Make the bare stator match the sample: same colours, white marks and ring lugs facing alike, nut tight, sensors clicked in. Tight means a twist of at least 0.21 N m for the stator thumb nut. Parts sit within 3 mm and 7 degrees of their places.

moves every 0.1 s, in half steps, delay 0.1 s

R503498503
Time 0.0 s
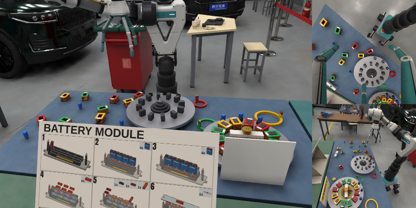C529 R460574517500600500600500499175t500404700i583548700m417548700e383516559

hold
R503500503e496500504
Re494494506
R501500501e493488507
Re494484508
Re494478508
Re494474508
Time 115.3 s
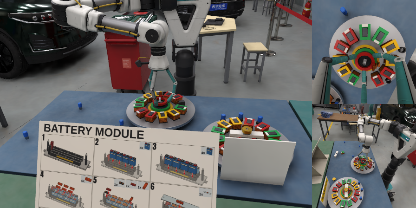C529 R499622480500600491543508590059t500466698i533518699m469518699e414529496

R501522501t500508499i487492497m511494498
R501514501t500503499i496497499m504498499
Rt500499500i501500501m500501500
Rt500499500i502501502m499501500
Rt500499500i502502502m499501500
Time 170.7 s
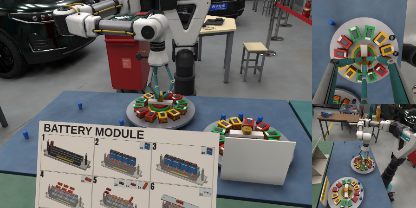C529 R499616480501600500570499571018t500486698i515507699m487509699e412538499

R503488500500468500500t500491501i505504501m494502501e499486501
R501488501499434501500i506505501m493503501e494484503
R503492503499404501500i504503500m496502500e494488503
R503496503500382500500i501501500e497490503
R503498503500376500500
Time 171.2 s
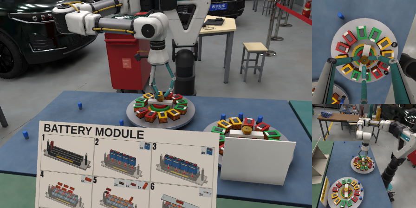C529 R499614480500600500537500593033t500477699i520512700m480512699e413535498

R501498501500372500500
R501498501500372500500
R501498501500372500500
R503498503499372499500e494488506
R503498503499372499500
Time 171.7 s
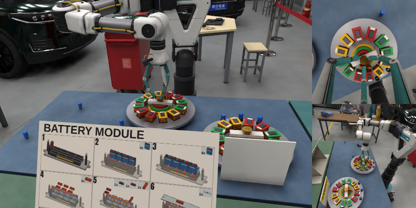C529 R499614480500600501456500590033t500477699i520512700m480512699e413534498

R503498503499372499500
R501498501500372500500
R501498501500378500500
R501502501500406500500
R503508503500438500500t500502500i498498500m502499500e496496504
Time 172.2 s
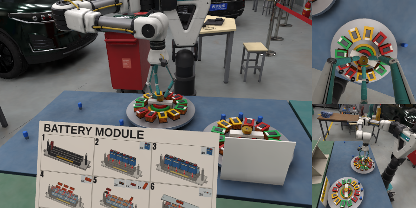C529 R499614480500600501401500511033t500477699i520512700m480512699e413533497

R503512503500462500500t500508500i496497500m507496500
R503510503500474500500t500504500i496497500m504498500
R501506501t500504500i496498500m504498500
R501504501499500501500t500501500i499500500m501499500
R501504501499544501500t500505499i494497498m506497498
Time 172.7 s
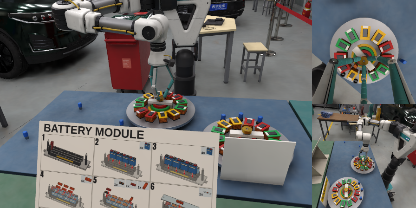C529 R499616480500600501401501485024t500482699i516509700m483509699e413532497

R501504501499590501500t500507498i492495497m510495497
R501504501500626500500
R500504500500642500500i492496497e493512510
R500506500500646500500t500505499i492497498m508494498
R501506501500646500500t500506498i491496497m509493497
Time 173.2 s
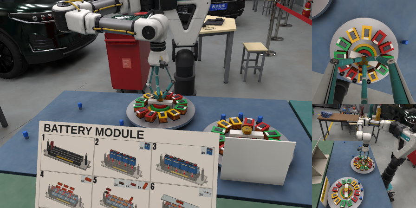C529 R499616480501600500415500552018t500485698i514507698m486509698e413534498

R501506501500646500500t500507498i489495497m511492497e493512510
R501506501500648500500t500508498i488494496m512491496
R503506500501648501500
R501506501501648501500
R501506501501648501500e497512506
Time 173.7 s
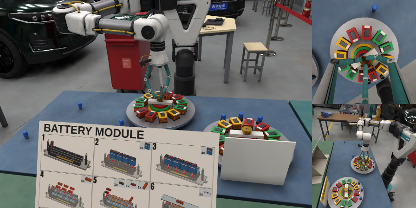C529 R499616480501600500503500600019t500487698i517501698m491515698e413537498

R500506503501640501500
R500506503501602501500
hold
hold
R503504503500508500500
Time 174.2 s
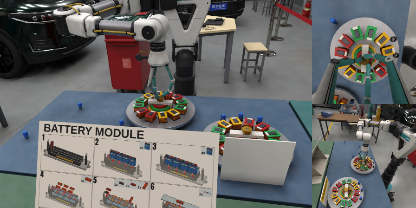C529 R499616479500600500569500572020t500488697i517494697m497520697e413538498

hold
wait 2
R503500503t500504499i490501497m503489497
R503494503501500499500t500497501i498505500m496493500
R503490503500488500500t500490502i506510502m488498502
R503486503500468500500t500487502i509512502m485500502
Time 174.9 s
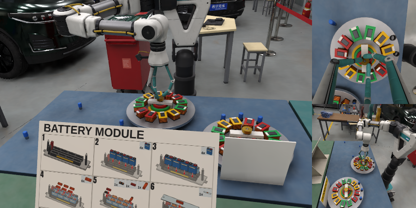C529 R499616480500600500569500572021t500487697i517494697m496519697e412538498

R503488503500436500500i504519502m486501502
R503492503500408500500i500511501m490495501
R501496501500388500500i498506500m495494500e496488504
R501500501500386500500m498495500
R501508501500410500500
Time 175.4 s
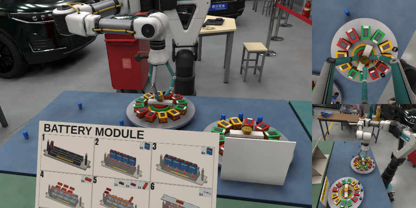C529 R499614480501600500529500596038t500475699i522513700m478513700e412537498

R503518503500440500500
R503524503500464500500
R503524503500474500500t500502500i498498500m502499500
R503518503t500508500i493496500
R500514503499492501500t500503500i499499500m497502502
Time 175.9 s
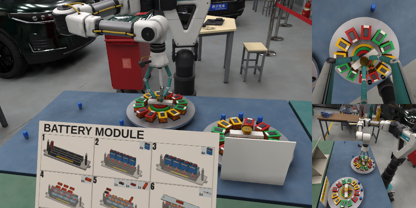C529 R499617480501600501481500598031t500476699i520512699m484509697e413537498

Rt500503499i494496498m503499501
Rt500502498i493496497m504499501
hold
R500510500500504503500
R500510500500512503500t500503499i493497498m505499501
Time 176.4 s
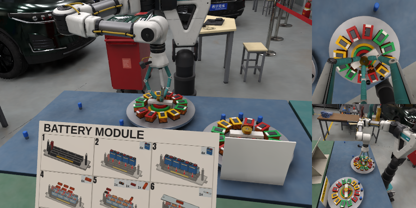C529 R499617480502600501479500598026t500480698i518510699m484508696e412537499

R500510500500524503500t500505499i491496497m507498500
R500510500499536504500t500506499i489495497m508496500
R500510500499546504500t500506498i487495496m509494499
R500510500499550504500t500507498i485495495m509492498e496500501
R500510500499550501500t500507498i483496495m509489498
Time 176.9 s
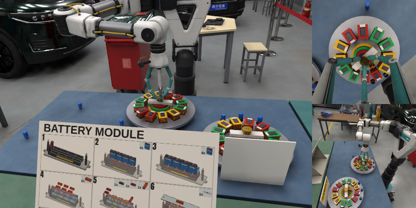C529 R499617480501600501503499600025t500481698i520507699m487511696e413538498

R499510501499550501500t500508497i481497494m509487497
R500510500499552501500t500509497i478499494m509484497
R500510500500552503500t500510497i476501493m510482496
R500510500500552503500t500511497i474502493m510479496
R500510500500548503500t500513496i473499492m509477495
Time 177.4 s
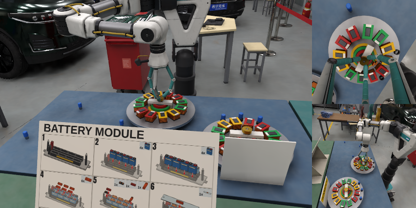C529 R499618480502600501536499593024t500481698i517509698m490513695e412538499

R497508500499542504500t500515495i475494491m508475495
Rt500516495i473494491m507473495
Rt500517494i471496490m508470493
R497510500499510501500t501518494i470497489m508468492
hold
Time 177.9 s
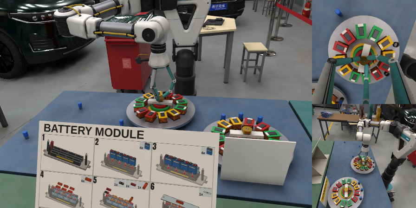C529 R500618480501600501551499586024t500480698i519507698m493514694e413539499

Rt501518494i469498490
hold
R496508499500502503500t500509497i485497496m506486497
R496508499500494503500t500501500i500499500m500500501
R496508499500492503500t500499500i501501500m499500500
R497508500499494504500t500498500m498500500
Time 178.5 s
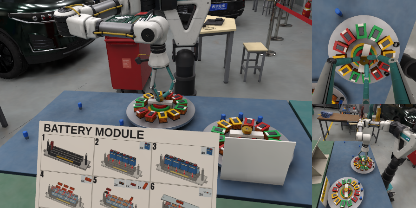C529 R500618480502600501549499587026t500480698i520508699m493515694e412539499

Rt500498500
hold
Rt500501500m499499502
Rt500501500
Rm499498503
hold
R499506501499502501500m499498503
R499498501499506501500m499498503
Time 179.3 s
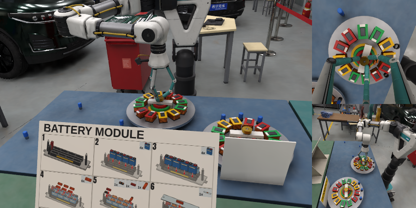C529 R499618480501600501547499588028t500479698i521508698m492516693e413539499

R500490503499512501500t500497500i502501499m496499503
R500488503499522501500t500496500i503501499m495499503
R501492501499530501500t500497500i503501500m495499502
R503494503499532501500m496499501
R503496503500530503500
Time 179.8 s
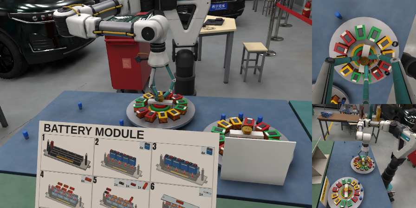C529 R499616480501600500558500582034t500475698i523509698m486516697e412539499

R503496503500522503500i501501500m500501498
R503498503t500498501i501503501m495500500
R503498503500504500500t500497501i502504501m492500501
Rt500497501m492499503
Rt500498501i501502501m494499502
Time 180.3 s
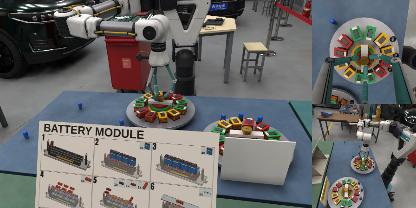C529 R499616480500600500567500574041t500473699i525513699m480515697e413539498

hold
hold
R503506503500490500500t500499500
R504512501500480500500e497496503
R504514501500470500500m499500501
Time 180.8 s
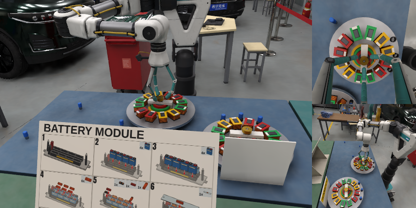C529 R499617480500600500563500577045t500470699i526514700m476514699e413539498

R504510501500468500500
R503506503500466500500
R503502503500468500500
R501500501500468500500
R501498501500470500500
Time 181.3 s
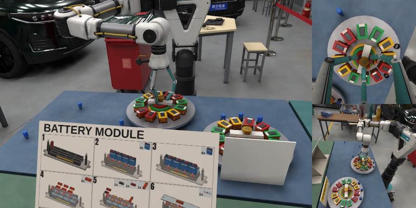C529 R499619480500600500543500590046t500470699i526514700m474514700e413539498

R501498501500468500500m500501500
R503498503500468500500
R503498503500468500500
R503498503500470500500
R501498501500470500500m500501499
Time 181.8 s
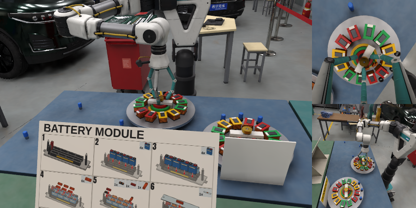C529 R499619480500600500522499598046t500470699i526514700m474514700e413538498

R501498501499468501500
R501498501499468501500
R503498503500468500500
R503498503500470500500m501500501
R503498503500470500500
